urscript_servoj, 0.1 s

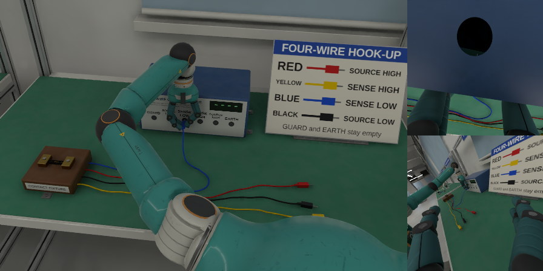R joints 29 57 32 122 122 -61 73, 457 -238 179, 41 91 -9, 84 -41 -37, 126, tips 0 -75 146, 12 74 147, -12 74 147. L joints 102 77 -52 74 -92 102 -52, 602 394 65, 3 0 -100, 28 -96 0, 5, tips 0 11 144, 12 -12 146, -12 -11 146. Torso joints 333. Base. Camera -344 114 768, 78 18 -60, 24 -97 2
servoj([0.5023, 0.9935, 0.5649, 2.1288, 2.1294, -1.0689, 1.2750]) # right
rq_move(0) # right
set_thumb([0.000, -0.075, 0.146]) # right
set_index([0.012, 0.074, 0.147]) # right
set_middle([-0.012, 0.074, 0.147]) # right
servoj([1.7757, 1.3370, -0.9112, 1.2937, -1.6018, 1.7801, -0.9116]) # left
rq_move(245) # left
set_thumb([0.000, 0.011, 0.144]) # left
set_index([0.012, -0.012, 0.146]) # left
set_middle([-0.012, -0.011, 0.146]) # left
set_torso([0.333])
set_base([0.000, 0.000, 0.0000])

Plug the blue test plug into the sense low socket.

servoj([0.5031, 0.9936, 0.5636, 2.1281, 2.1291, -1.0686, 1.2749]) # right
servoj([1.7759, 1.3369, -0.9107, 1.2919, -1.6039, 1.7772, -0.9121]) # left
rq_move(255) # left
set_thumb([0.000, -0.018, 0.126]) # left
set_index([0.012, 0.013, 0.133]) # left
set_middle([-0.012, 0.013, 0.134]) # left
set_base([0.000, 0.000, -0.0001])
